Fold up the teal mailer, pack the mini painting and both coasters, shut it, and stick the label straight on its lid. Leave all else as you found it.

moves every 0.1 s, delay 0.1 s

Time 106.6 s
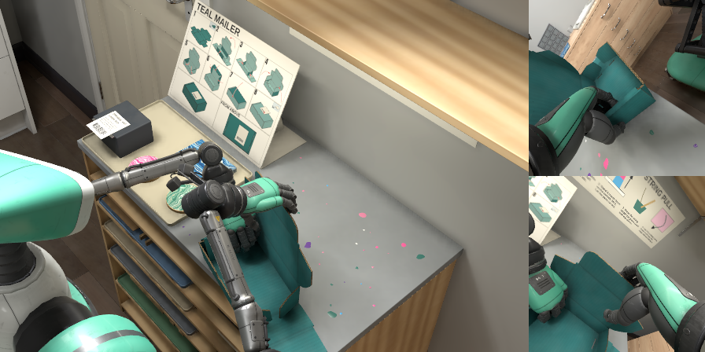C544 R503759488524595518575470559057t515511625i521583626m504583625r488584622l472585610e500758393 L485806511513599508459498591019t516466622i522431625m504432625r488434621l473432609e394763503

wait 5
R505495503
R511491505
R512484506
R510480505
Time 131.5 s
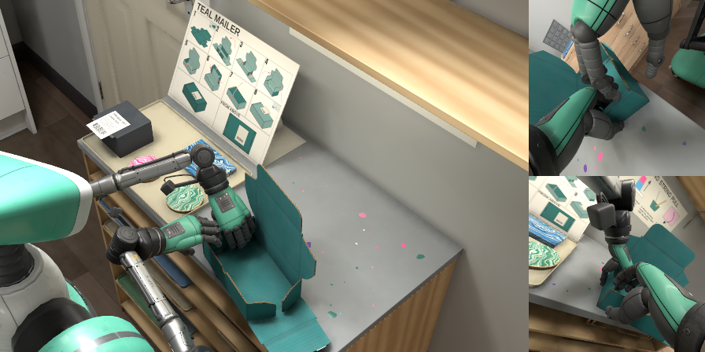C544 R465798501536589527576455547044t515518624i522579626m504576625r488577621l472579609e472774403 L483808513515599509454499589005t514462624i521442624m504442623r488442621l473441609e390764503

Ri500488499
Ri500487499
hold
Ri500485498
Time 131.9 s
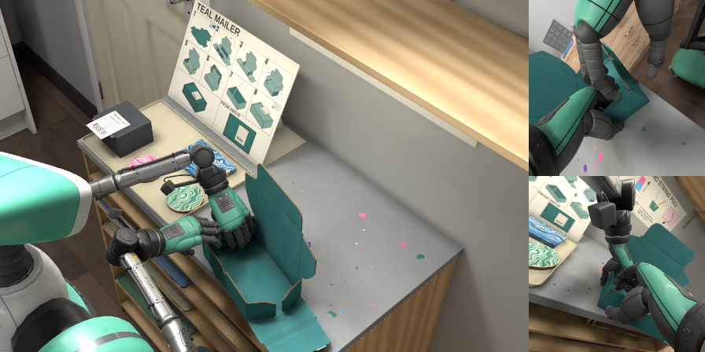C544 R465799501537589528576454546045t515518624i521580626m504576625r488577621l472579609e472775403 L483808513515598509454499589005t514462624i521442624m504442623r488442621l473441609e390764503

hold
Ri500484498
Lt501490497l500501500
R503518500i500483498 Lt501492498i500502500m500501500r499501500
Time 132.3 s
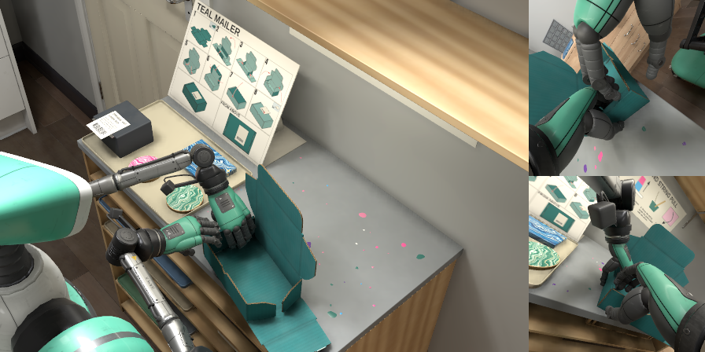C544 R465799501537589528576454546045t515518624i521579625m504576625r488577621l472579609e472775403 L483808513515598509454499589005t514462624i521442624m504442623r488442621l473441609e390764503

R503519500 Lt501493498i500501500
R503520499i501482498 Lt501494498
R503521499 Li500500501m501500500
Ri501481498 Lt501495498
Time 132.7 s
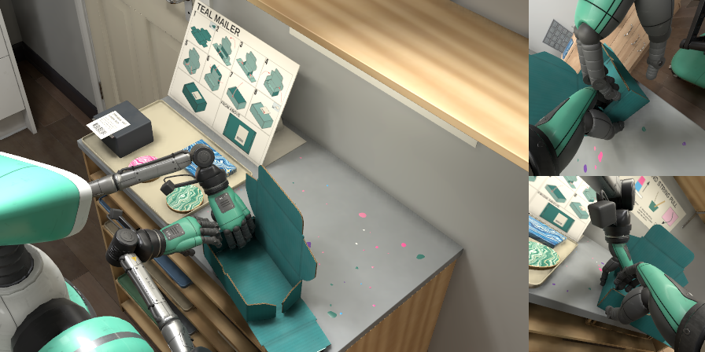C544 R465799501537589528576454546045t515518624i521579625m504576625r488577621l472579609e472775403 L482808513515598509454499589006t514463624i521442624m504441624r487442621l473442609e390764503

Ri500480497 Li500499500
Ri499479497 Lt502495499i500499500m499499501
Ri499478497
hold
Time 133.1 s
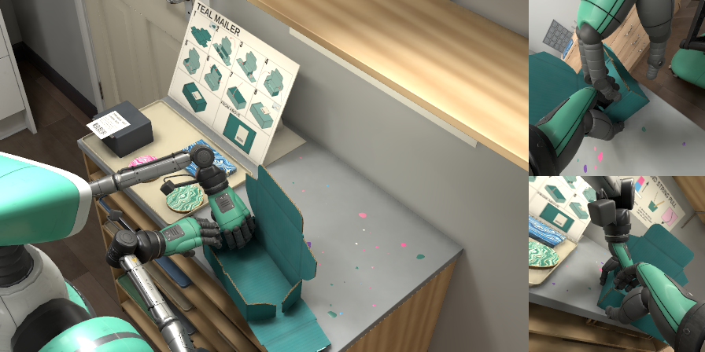C544 R465799501537588529576453546045t515518624i522580625m504576625r488577621l472579609e472775403 L482808513515599509454499589006t514463624i521442624m505441624r487442621l473442609e390764503

Ri500477497
R503520500i500476496
R503521500 Li500501500l500501500
R503523500i499475496
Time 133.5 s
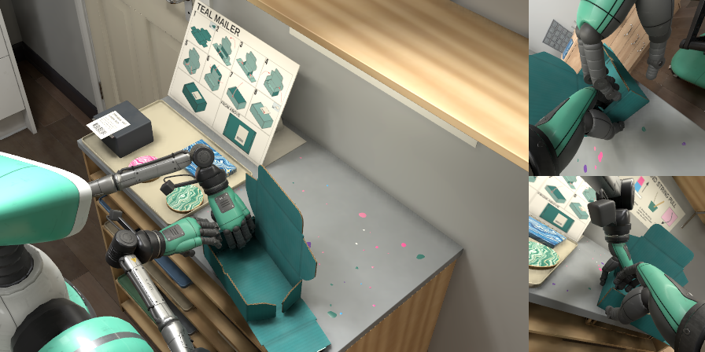C544 R465799501537588529576453546045t515518624i521580626m504576625r488577621l472579609e472775403 L482808513515598509454499589007t514463624i521442624m504440625r487442621l473442609e390764503

hold
Ri499474495
R503519500i500473495
R503513500i500472495
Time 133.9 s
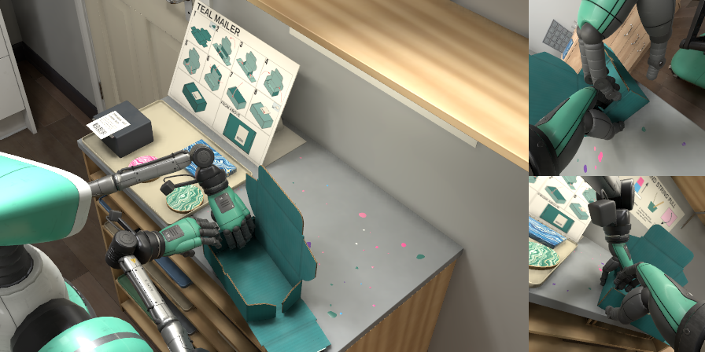C544 R465799501538588529575453546045t515518624i521580626m504576625r488577621l472579609e472775403 L482808513515598509454499589007t514463624i521442624m504440625r487442621l473443609e390764503

R502507501i500472494
R500501501i499472494
R498496500e502497504
R497492500i499478494e503496504
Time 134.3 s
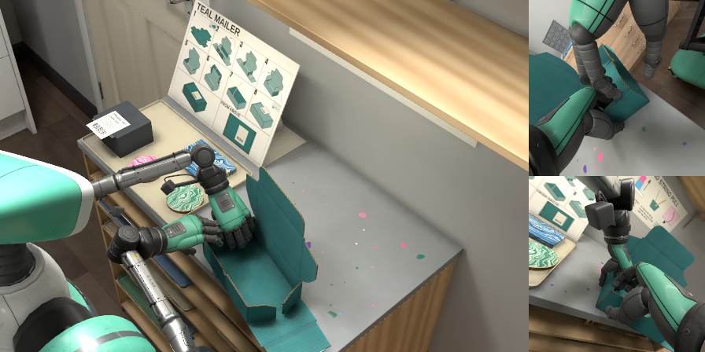C544 R465797501536590526576456547039t515518624i521569625m504576625r488577621l472579609e472775403 L483808513515599508454499589007t514463624i521442624m504440625r487442621l473443609e390764503

R498494500i500488496
Ri500506501
Ri501520505
Ri500521505
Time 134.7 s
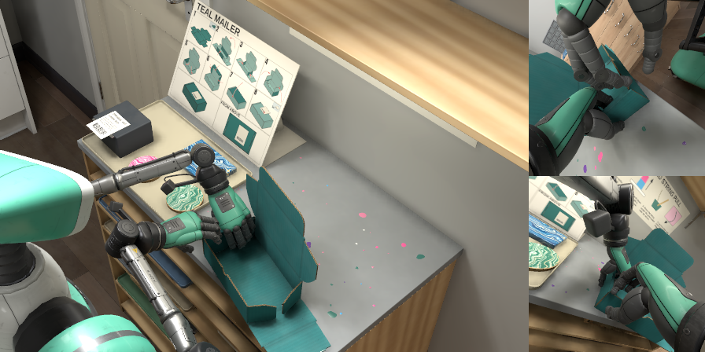C544 R464795501534591524577458548033t515518624i521556621m504576625r488577621l472579609e473774404 L482808513515599508454499589007t514463624i521442624m504440625r487442621l473442609e390764503

Ri500515503
Ri500507501e490508495
Ri500503500e479515491
Re472518489
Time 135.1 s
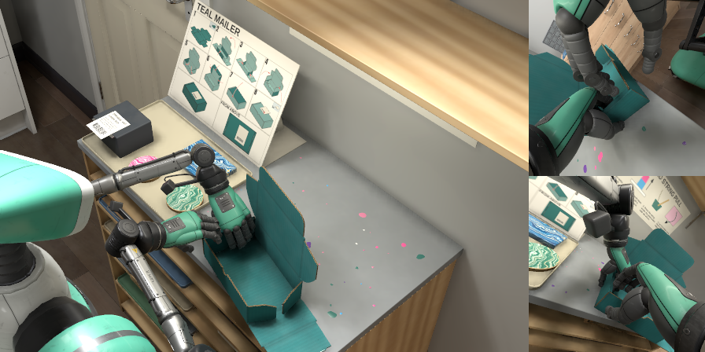C544 R464795501534591524577458548043t515518624i521575626m504576625r488577621l472579609e472775404 L483808513515599508454499589007t514463624i521442624m504440625r487442621l473442609e390764503

Re470517489
Re468515490
Re475510492
hold
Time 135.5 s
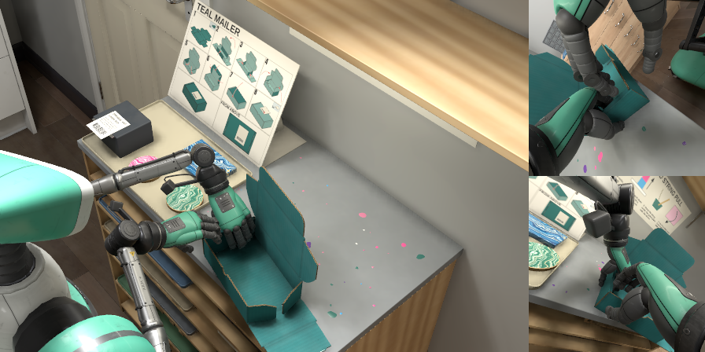C544 R464795501534591524577459549043t515518624i521576625m504576625r488577621l472579609e460781400 L483808513515599508454499589007t514463624i521442624m504440625r487442621l473442609e390764503

hold
R496492491t500501500i500499500r500499500l500499500e510499498 L500503501t500495499
R493484481500499500500t500507500i500493500m500494500r500494500l500493500e522497496 L500502501t500498499r500501500
R498483478499494501500t500512500i500488500m500489500r500488500l500488500e531497489 Lt500501500i500499500r500499500
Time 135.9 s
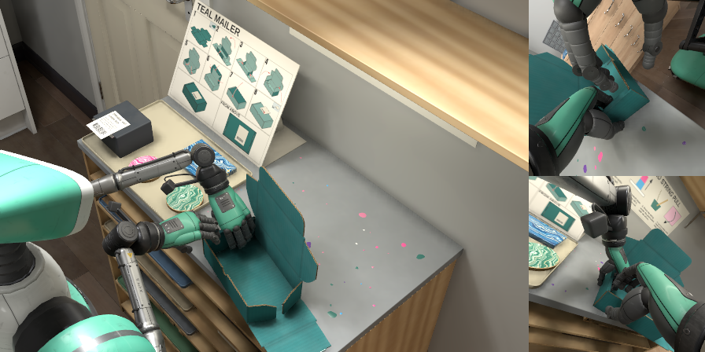C544 R463793499534591524577458548042t515518624i521576625m504576625r488576621l472578609e458782398 L483808514515599508454499589007t514463624i521442624m504440625r487442621l473442609e390764503

R506489480496488502500t500512500i500488500m500489500r500488500l500488500e532498482 L499501500m500499500l500499500
R512493482495483502500t500504499i500497499m500499500r500494500l500495500 L499500500t500502500i500498500m500498500r500498500l500498500
R515494483495481502500t502518494i500490497m500496498r500497500l500497500 L500499500t500503500i500497500m500497500r500497500l500497500
R516494483495481502500t500502500i500499500m500497500 L500496500t500504500i500496500m500495500r500496500l500495500
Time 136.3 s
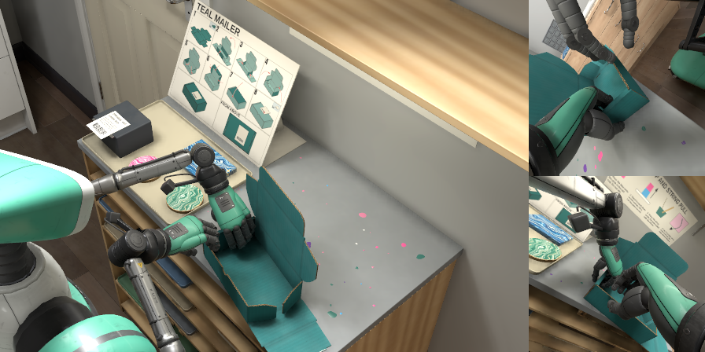C544 R466789491528593526568462563021t515529624i521564625m504567625r488565621l472567609e470782392 L482808514514599508454499589010t514464624i521440624m504439625r487440621l473441609e390764503

R516494483494481502500t501512497i500492499m500495499e523496471 L500493499500499500500t501511500i500489500m500490500r500490500l500488500
R516494483494481502500t502520491i499488496m500493498e522495471 L499491498500498500500t501513500i500488501m500490500r500489500l500487500
R516495483495480503500t500495502i500502501m500501501 L499490498i500492501r500491500l500489500
R517495484495480503500t499488504m500501502 L499485499500499500500e497495505
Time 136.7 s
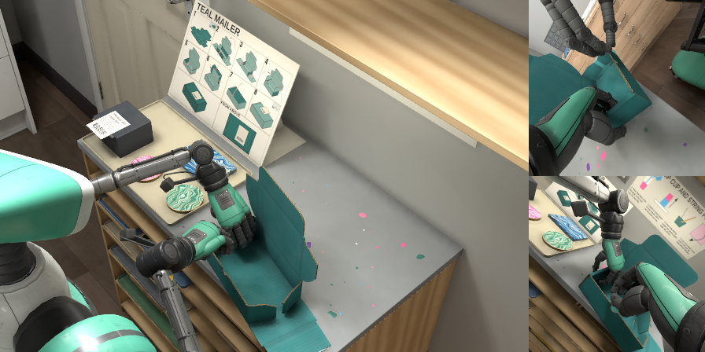C544 R472787484518595524549470582000t516546619i521555623m504560623r488564622l472565609e480780380 L482805513514599509452499588032t515476624i521429625m504429625r487430621l473429609e390764503

R517494484495481502500 L500479499e499493507
R516494484495481502500 L500475499
R516495484495481503500 L500474499
R516494484495481503500 L501472500
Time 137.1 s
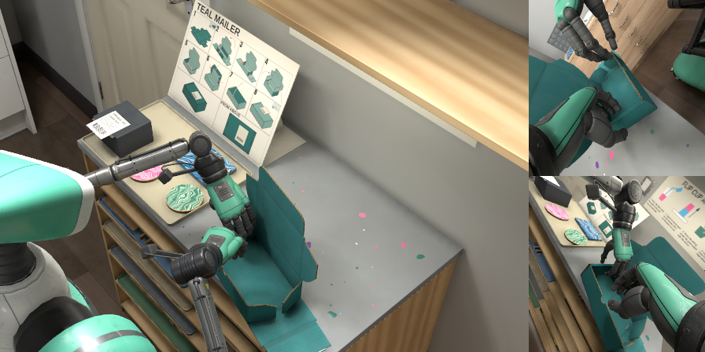C544 R478785477509597521525477594016t515531624i521562626m504563626r488564622l472565609e491774369 L482797513514599509452499588036t515479624i521428625m504427625r487427621l473425609e389762505

R516495483495481503500 L501475498
R515497480498483503500 L504482493
R514500476503486504500 L507490488
R512505469510490505500 L509495484
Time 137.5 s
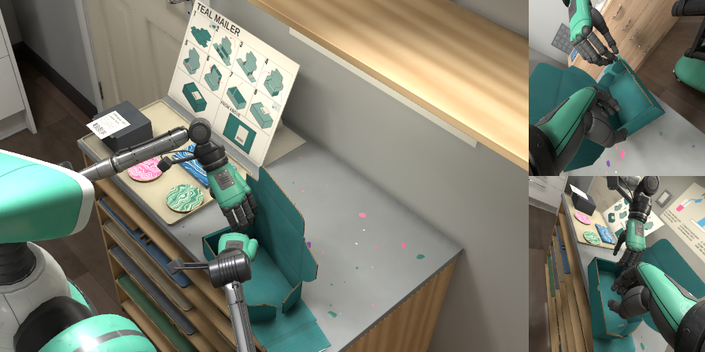C544 R484783470501598519501481598016t515531624i521562626m504563626r488564622l472565609e499766360 L483788511514599509452499588037t515479624i521428625m504427625r487427621l473425609e390759507

R511509463516493507500 L510496484
R510511459518495507500 L510500482499500501500
R508510460518495507500 L510504482
R508509467516496506500e493462455 L509508485499500501500
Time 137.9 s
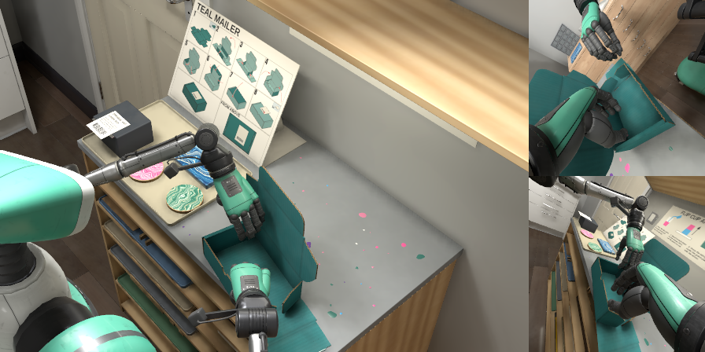C544 R488786456490592539493461592016t515531624i521562626m504563626r488564622l472565609e497758335 L487788504513599508452499588037t515479624i521428625m504427625r487427621l473425609e393760505

R508509473513498506500e489476469 L507510489
R507509476511498505500e481496477 L506511491499500501500
R507509474512497505500e468515479 L505520492498500502500
R508510470515496506500e450535482 L503534494497500504500
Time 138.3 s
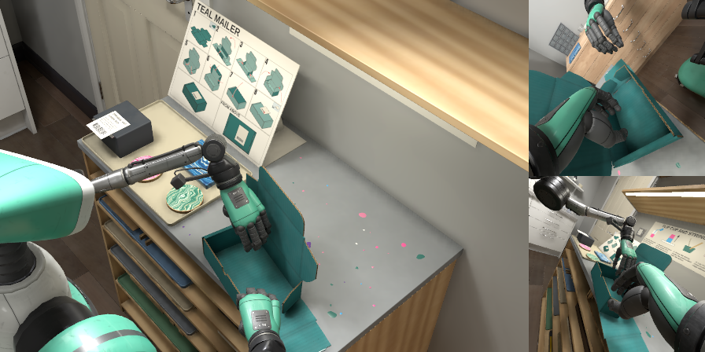C544 R491788445482582554493444583016t515531624i521562626m504562626r488564622l472565609e492747319 L490792500512599507452500588037t515479624i521428625m504427625r487427621l473425609e396761503

R507516469517498505500 L501540497
R503526475518501503500 L500535499
R498536484519504501500 L499527500
R495542491519506500500e444544523 L500520500500500500500
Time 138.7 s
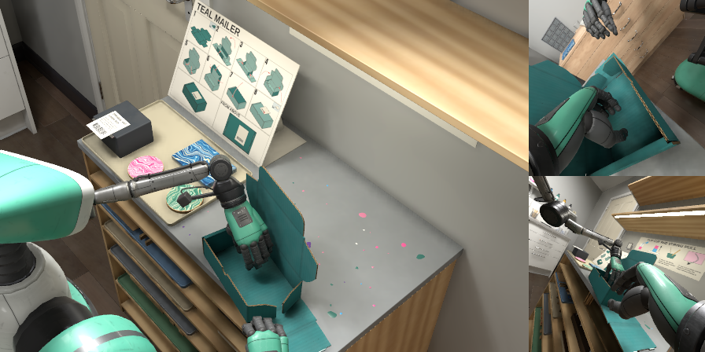C544 R494795435477566572496426567016t515531624i521562626m504563626r488564622l472565609e470762315 L491806498509600504452500588037t515479624i521428625m504427625r487427621l473425609e398764500

R493545494518507500500 L500514500
R494545495518507499500 L499511500t500499500
R496544497518507498500 L499511501i500499500
R499543499518508498500
